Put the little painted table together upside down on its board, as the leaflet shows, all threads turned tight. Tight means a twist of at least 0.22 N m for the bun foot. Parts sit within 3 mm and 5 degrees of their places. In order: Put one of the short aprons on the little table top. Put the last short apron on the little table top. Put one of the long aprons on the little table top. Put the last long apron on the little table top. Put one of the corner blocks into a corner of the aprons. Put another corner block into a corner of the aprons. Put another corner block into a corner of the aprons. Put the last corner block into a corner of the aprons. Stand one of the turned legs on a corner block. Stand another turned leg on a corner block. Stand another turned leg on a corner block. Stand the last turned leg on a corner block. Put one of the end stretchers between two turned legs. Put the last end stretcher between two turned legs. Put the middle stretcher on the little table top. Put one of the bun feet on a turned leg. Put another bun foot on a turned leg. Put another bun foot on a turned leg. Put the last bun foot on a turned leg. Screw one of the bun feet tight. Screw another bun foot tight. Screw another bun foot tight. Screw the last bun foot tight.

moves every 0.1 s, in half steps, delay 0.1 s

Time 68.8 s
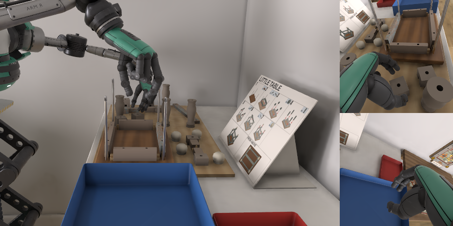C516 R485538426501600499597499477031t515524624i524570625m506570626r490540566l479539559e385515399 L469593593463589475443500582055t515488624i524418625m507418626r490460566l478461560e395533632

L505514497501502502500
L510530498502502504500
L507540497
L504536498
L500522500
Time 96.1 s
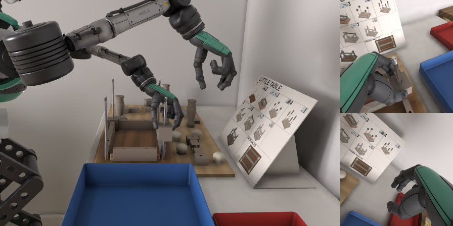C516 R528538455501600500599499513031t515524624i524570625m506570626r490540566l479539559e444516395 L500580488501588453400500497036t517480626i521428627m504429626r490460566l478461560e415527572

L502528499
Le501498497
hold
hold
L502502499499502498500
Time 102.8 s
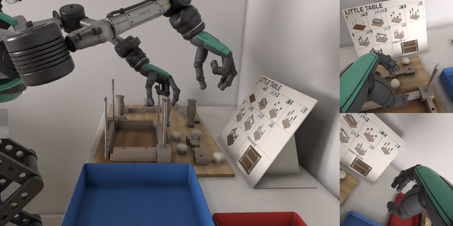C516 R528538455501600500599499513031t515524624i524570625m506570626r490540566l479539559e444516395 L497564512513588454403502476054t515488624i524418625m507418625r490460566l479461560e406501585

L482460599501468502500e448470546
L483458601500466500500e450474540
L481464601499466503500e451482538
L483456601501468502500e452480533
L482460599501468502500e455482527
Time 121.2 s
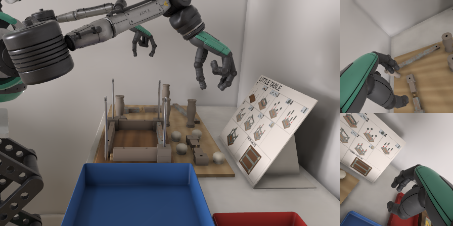C516 R528538455501600500599499513031t515524624i524570625m506570626r490540566l479539559e444515395 L474538622499600500410499457060t515491625i524416625m506416625r490459566l478461560e368508616

B497516479
B495525467
B494534456
B493541447
B493546439
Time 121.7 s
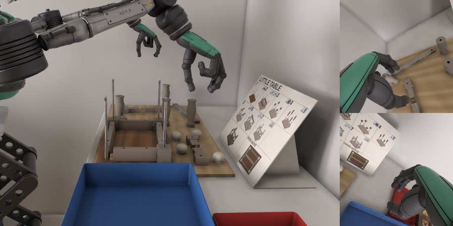C516 R519538447501600500600499504031t515524624i524570625m506570626r490540566l479539559e429515395 L479538618499600500406499466060t515491625i524416625m506416625r490459566l479461560e373508623

B493551433
B493555429
B492557426
B492557425
B492557425
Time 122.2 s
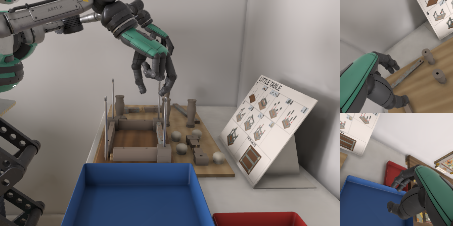C516 R488538433501600500598499479031t515524624i524570625m506570626r490540566l479539559e389515405 L493538609499600500400499490060t515491625i524416625m506416625r490459566l478461560e391508639

B493555428
B493551433
B494545440
B494539448
B494533457
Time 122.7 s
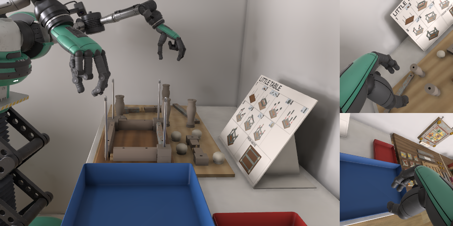C516 R455538427501600499589499455031t515524624i524570625m506570626r490540566l479539559e351515425 L504538596499600500401499516060t515491625i524416625m506416625r490459566l478461560e413508651

B495525467
B497516478
B499508490
hold
hold
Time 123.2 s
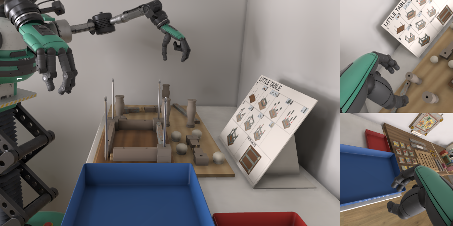C516 R440538427501600499584499445031t515524624i524570625m506570626r490540566l479539559e337515436 L507538590500600500404499526060t515491625i524416625m506416625r490459566l479461560e423508654

hold
hold
hold
hold
hold
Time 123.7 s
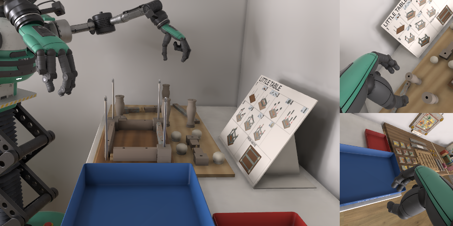C516 R441538427501600499584499445031t515524624i524570625m506570626r490540566l479539559e338515436 L507538590500600500404499526060t515491625i524416625m506416625r490459566l479461560e423508654

hold
hold
hold
R501498526501502497500t500495500i500505500m501505500
R503500554503506497500t500489500i500510500m501510500
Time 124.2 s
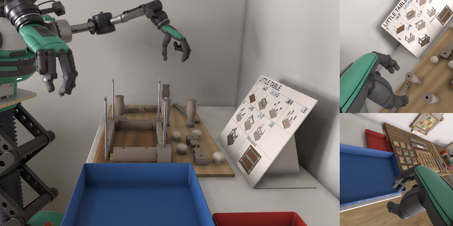C516 R441538427501600499584499445031t515524624i524570625m506570626r490540566l479539559e338515436 L507538590500600500404499526060t515491625i524416625m506416625r490459566l478461560e423508654

R505500582505508496500t500489500i500511500m500511499
R507500600506510493500m500507500
R507500611507512492500
R507500611507512492500
R507498611508510494500e539484504
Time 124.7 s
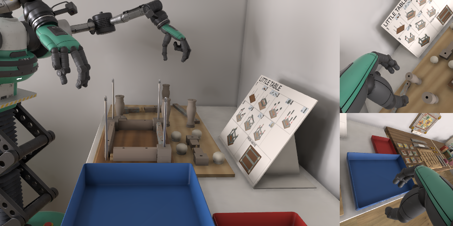C516 R443538452507600503578496438054t515512624i524582625m506582626r490540566l479539559e341515436 L507538590499600500403499526060t515491625i524416625m506416625r490459566l479461560e423508654

R506500609508510494500e546482510
R507498611507512492500e554482512
R505502612507512492500e563484517
R507500611507512492500e566480524
R506500609508512494500e571478529
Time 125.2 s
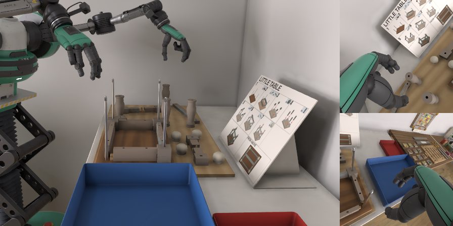C516 R445538481515599508571495429054t515512624i524582625m506582626r490540566l479539559e354511439 L507538590499600500403499526060t515491625i524416625m506416625r490459566l478461560e423508654

R506498609508510494500e574478536
R507500611507510492500e577480544
R507500611507512492500e580478554
R507500611507512492500
R505500610507512492500e576482569
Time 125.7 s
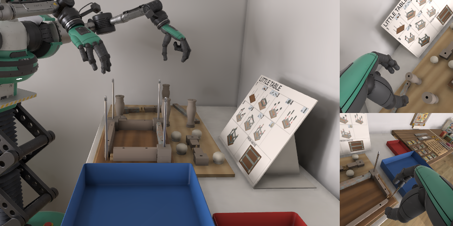C516 R447538510523597511562495422054t515512624i524582625m506582626r490540566l479539559e374505450 L508538590500600500403499526060t515491625i524416625m506416625r490459566l478461560e423508654

R505500610508510494500e565464578
R507500611508510494500e554446588
R507500611507512492500e546448591
R505498610507512492500e541456598
R505500610507510492500e534464603
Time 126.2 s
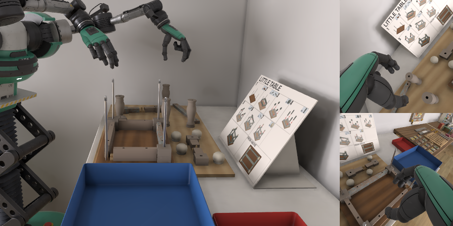C516 R449538540531594514553495415054t515512624i524582625m506582626r490540566l479539559e392494472 L508538590500600500404499526060t515491625i524416625m506416625r490459566l479461560e423507654

R506500609507510492500e532478607
R506500609507512492500e529494606
R505508606507512492500e525508603
R506522599507510492500
R505544582506508493500
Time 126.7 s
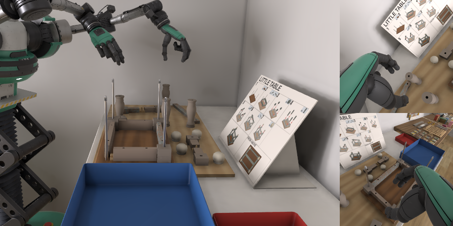C516 R451540569539591516543497410054t515512624i524582625m506582626r490540566l479539559e400490500 L508538590499600500403499526060t515491625i524416625m506416625r490459566l479461560e423508654

R503564560505506496500
R501580535e522562534
R500586515e525584511
R502590504e523600498
R500590500e516604492
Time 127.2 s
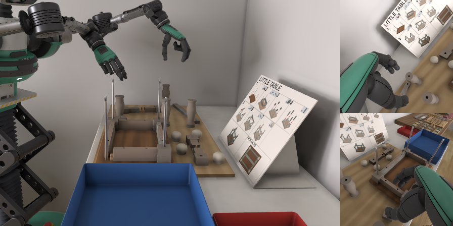C516 R452559581542589516540498408054t515512624i524582625m507582626r490540566l479539559e406504514 L507538590500600500403499526060t515491625i524416625m506416625r490459566l478461560e423508654

R499588498e508604498
R497588499e500604496
R499588498e493604499
R499586498e486598498
R499572498e483578501
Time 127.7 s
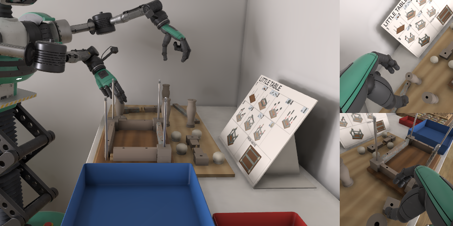C516 R452582581542589517540499408054t515512624i524582625m507582626r490540566l479539559e407532513 L507538590500600500403499526060t515491625i524416625m506416625r490459566l478461560e423508654

R500554500e486556502
R500528500e492530502
hold
hold
hold
hold
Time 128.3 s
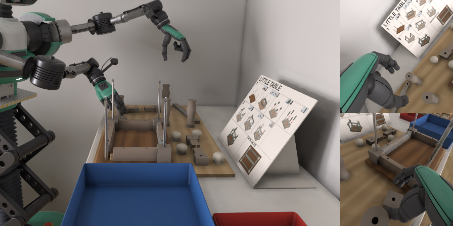C516 R452592581542589517540499408054t515512624i524582625m507582626r490540566l479539559e404545514 L507538590499600500404499526060t515491625i524416625m506416625r490459566l478461560e423508654

hold
R497514499e494518501
R497530499e486536502
R497538499501502502500l500500501e482544504
R497534499e484540503
R497520499e489524501
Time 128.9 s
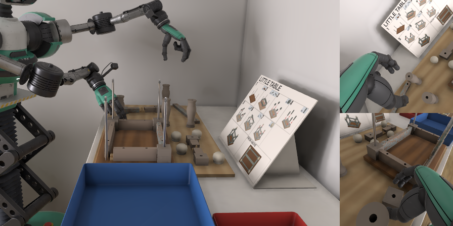C516 R452598580541590517539499408055t515512624i524582625m507582626r490540566l479539560e402550514 L507538590499600500404499526060t515491625i524416625m506416625r490459566l478461560e423507654

R499506498
hold
hold
Rt501509501i497493500m497493500
Rt502513501i498492501m497491500
Ri498492500m498491499
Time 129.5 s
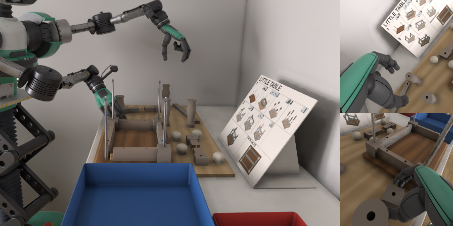C516 R452600580541590517539499408051t515514624i523580625m506580626r490540566l479539560e400553514 L507538590499600500404499526060t515491625i524416625m506416625r490459566l478461560e423508654

Ri500491500m500494500
Rt501508499i500490499m501491499
Rt501511497m501491499
Rt500513497m501490498
Rt500515497m500489497
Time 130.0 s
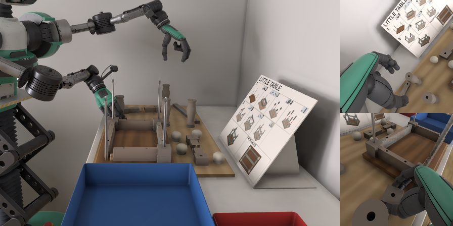C516 R452600580541589517539499408037t517519625i522572626m504571626r490540566l479539560e400553514 L507538590499600500404499526060t515491625i524416625m506416625r490459566l478461560e423508654

Rt500520496m500489496
Rt500523495m499490496
hold
hold
R500476500
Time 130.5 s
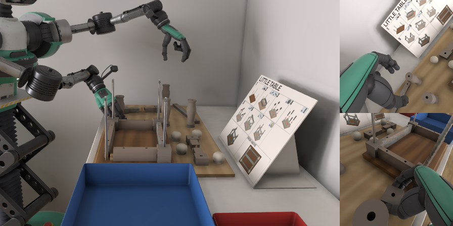C516 R452600580541589517539499408036t517520625i522572626m503571626r490540566l479539560e400553514 L507538590499600500404499526060t515491625i524416625m506416625r490459566l478461560e423508654

R500446500
R500418500
R500400500e523440498
R499390503e533398496
R499390503e530380497
